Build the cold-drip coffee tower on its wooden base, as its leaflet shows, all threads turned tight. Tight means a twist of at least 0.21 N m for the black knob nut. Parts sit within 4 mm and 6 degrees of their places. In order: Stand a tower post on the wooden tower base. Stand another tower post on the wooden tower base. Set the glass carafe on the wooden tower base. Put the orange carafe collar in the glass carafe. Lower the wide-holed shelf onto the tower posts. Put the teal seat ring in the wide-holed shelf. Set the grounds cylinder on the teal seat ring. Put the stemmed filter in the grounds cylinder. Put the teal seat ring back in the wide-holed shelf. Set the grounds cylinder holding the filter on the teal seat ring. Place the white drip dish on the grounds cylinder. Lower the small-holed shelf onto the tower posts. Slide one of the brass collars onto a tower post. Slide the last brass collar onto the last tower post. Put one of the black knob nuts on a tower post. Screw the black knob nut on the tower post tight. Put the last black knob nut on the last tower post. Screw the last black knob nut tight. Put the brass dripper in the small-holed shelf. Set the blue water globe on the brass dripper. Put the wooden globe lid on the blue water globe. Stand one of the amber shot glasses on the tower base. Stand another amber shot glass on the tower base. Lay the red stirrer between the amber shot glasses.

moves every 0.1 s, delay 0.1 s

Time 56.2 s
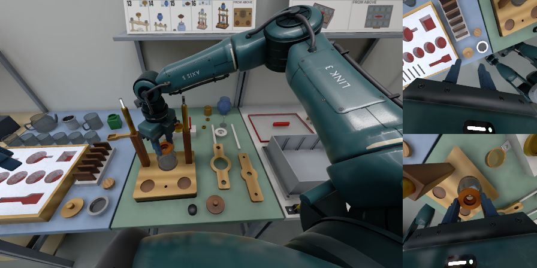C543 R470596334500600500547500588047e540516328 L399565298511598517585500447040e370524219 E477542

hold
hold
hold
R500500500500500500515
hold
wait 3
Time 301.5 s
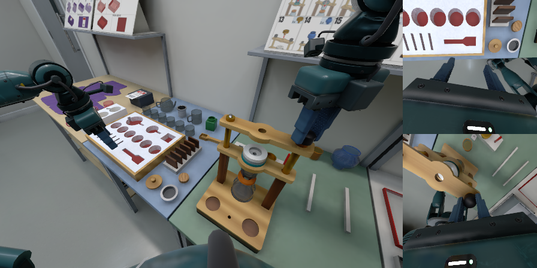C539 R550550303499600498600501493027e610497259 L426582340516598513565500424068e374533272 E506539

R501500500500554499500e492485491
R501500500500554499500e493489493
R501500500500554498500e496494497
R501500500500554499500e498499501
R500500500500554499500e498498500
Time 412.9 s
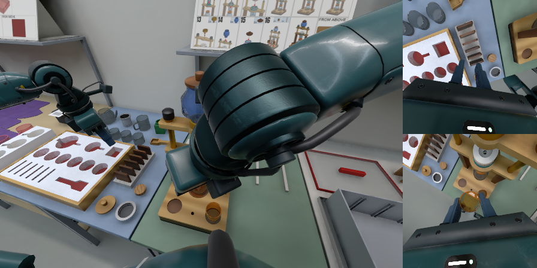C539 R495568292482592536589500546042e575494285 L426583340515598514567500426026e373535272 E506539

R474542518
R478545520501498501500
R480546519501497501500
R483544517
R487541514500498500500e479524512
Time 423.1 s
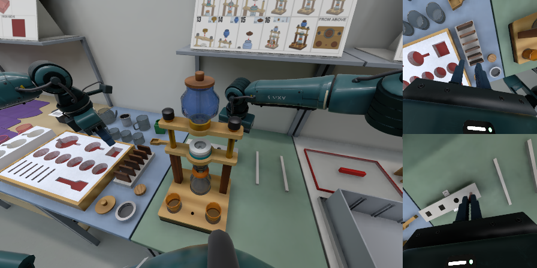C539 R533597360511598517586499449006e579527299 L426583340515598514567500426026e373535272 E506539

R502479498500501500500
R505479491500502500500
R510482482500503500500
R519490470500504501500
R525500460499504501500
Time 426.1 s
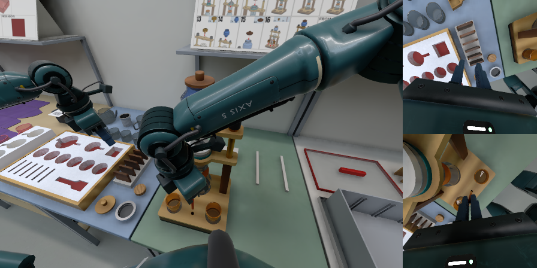C539 R495591299516598512558500419007e553505294 L426582340515598514567500426026e373535272 E506539

R500503500
R500501500
hold
hold
R500501500
R500503500
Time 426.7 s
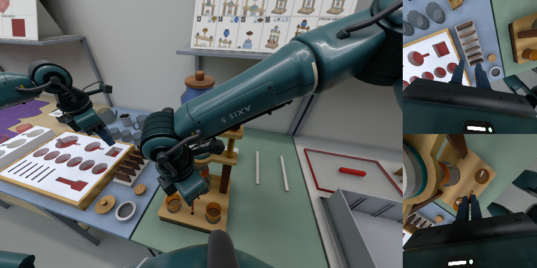C539 R495592299516598512558500419007e553506295 L426582340515598514567500426026e373535272 E506539

R499505499
R499506499
R499506499500500499500
R499506499
R499505499
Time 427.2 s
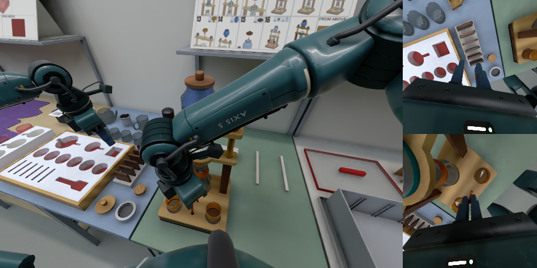C539 R494595298517598512558499419007e551507295 L426582340515598514567500426026e373535272 E506539

R499504499
R500503500
R500503500
R500504500
R500505500
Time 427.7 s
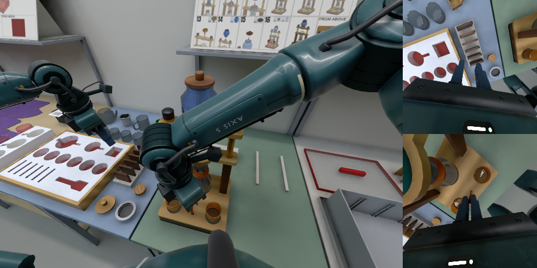C539 R494597298517598512558499419007e550508296 L426582340515598514567500426026e373535272 E506539

R500505500
R500505500
R500506500
R499506500
R499505500
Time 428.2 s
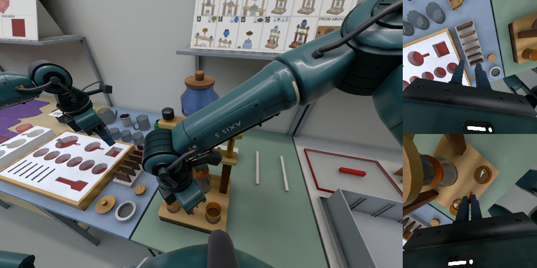C539 R494600298517598512558499419007e549509296 L426582340515598514567500426026e373535272 E506539

R500505500
R500506500
R500506500
R500505499
R500500500
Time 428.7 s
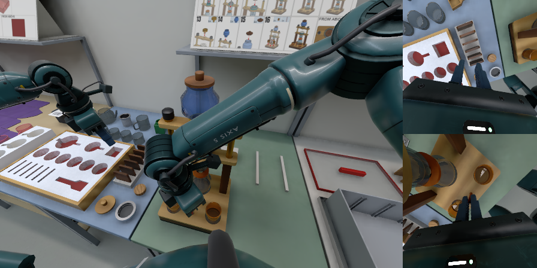C539 R494602298518598512558500419007e548511297 L426582340515598514567500426026e373535272 E506539

R500500500
hold
hold
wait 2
R500500500500500500511
hold
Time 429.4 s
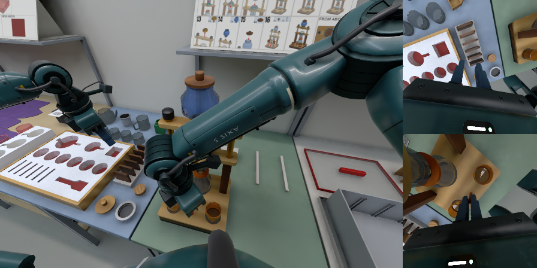C539 R494602298517598512558500419010e548510297 L426582340515598514567500426026e373535272 E506539

hold
hold
R500499500
R500495500
R500488500
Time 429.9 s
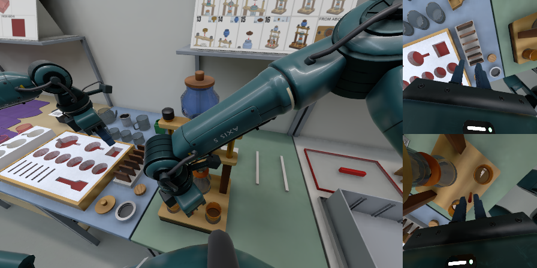C539 R494601298517598512558500419018e549510296 L426582340515598514567500426026e373535272 E506539

R500479500500499500500
R501471500500498500500
R506464499500495500500
R514460498500492500500
R525462497500491500500
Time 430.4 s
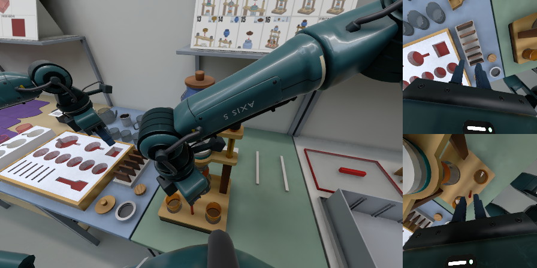C539 R498583297516598514565500424018e557502293 L426582340515598514567500426026e373535272 E506539

R536466496500490500500
R543473495500490499500
R547479494500490499500
R549483495499489500500
R550486497499489500500
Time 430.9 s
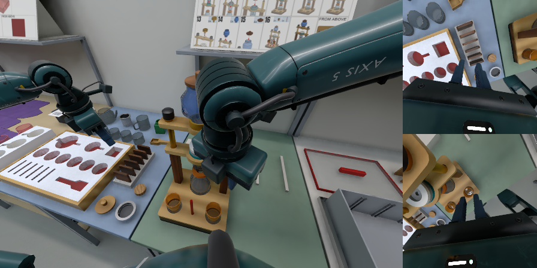C539 R522570294512598516579500439018e585498283 L426582340515598514567500426026e373535272 E506539

R551489501500490499500
R551491506500490499500
R551495512500490499500
R550498518500490499500
R547500524500490499500
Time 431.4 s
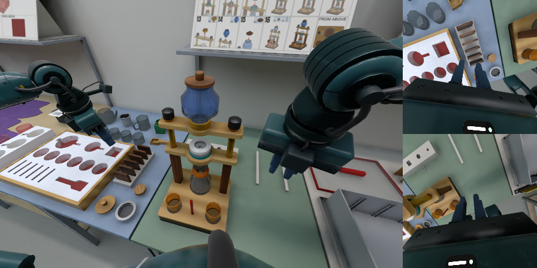C539 R546567299509598518588500453018e613508268 L426582340515598514567500426026e373535272 E506539

R544501530500490499500e527521477
R536497533500491499500
R526491534500491499500
R509483533500492499500
R495477531501492500500
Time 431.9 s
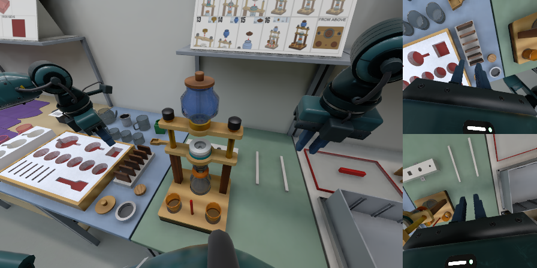C539 R562562317506598519596500470018e620515262 L426583340515598514567500426026e373535272 E506539

R486482526501493500500
R485492521500494500500
R488509515500495500500
R492522510501494500500
R495524505501495500500
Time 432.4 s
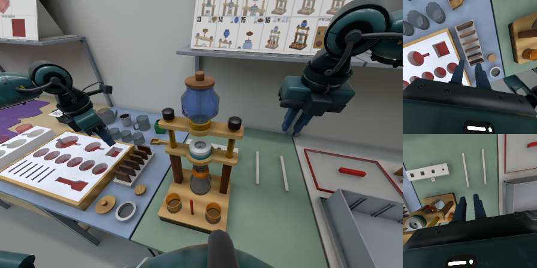C539 R556563325504598520598500481018e614514270 L426583340515598514567500426026e373535272 E506539

R498517501500497500500e500504502
R500509500500498500500e500500499
hold
hold
R500500500
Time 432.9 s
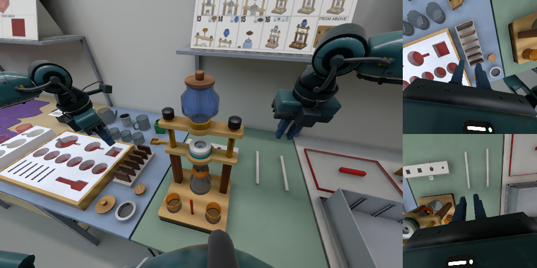C539 R556567326503598520599500484018e614514271 L426582340515598514567500426026e373535272 E506539

hold
hold
hold
hold
hold
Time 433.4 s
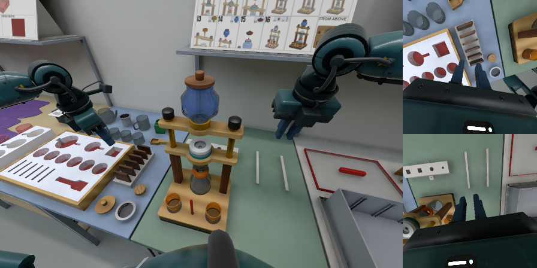C539 R556567326503598520599500484018e614514271 L426582340515598514567500426026e373535272 E506539

hold
hold
hold
hold
hold
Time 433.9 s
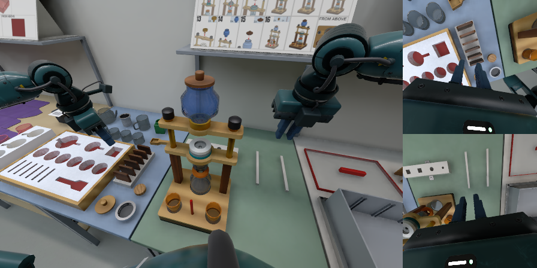C539 R556567326503598520599500484018e614514271 L426582340515598514567500426026e373535272 E506539

done
